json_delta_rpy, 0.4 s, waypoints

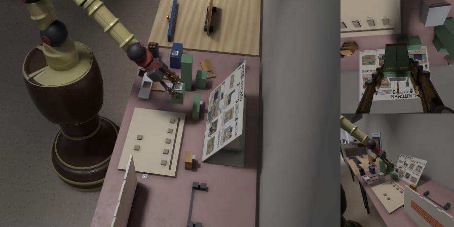R 616 -263 221, 62 -11 -78, 19 98 1, 58. Base. Camera 596 -1389 1511, -1 61 -79, 100 -1 -2

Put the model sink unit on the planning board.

{"arm": {"position": {"x": -45.0, "y": -83.8, "z": -78.1}, "rotation": {"roll": -0.4, "pitch": 0.1, "yaw": 0.3}, "grip": 0.37}}
